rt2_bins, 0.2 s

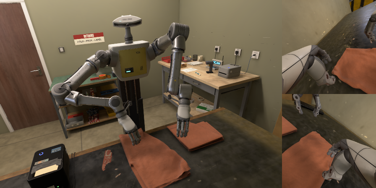R 587 -185 155, -6 10 -99, 98 21 -4, 59, tips 12 13 134, 25 88 135, 7 88 135, -11 89 131. L 699 49 201, 8 -13 -99, -85 52 -13, 53, tips 13 -16 134, 25 -85 135, 7 -86 135, -11 -86 131. Base. Camera 1292 -359 768, -86 29 -42, 35 93 -8

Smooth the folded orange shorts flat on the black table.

0 143 118 118 129 125 111 109 128 128 128 128 128 128 128 128 128 128 128 128 128 128 128 128 128 128 124 128 128 128 128 128 128 128 128 128 128 128 128 128 128 128
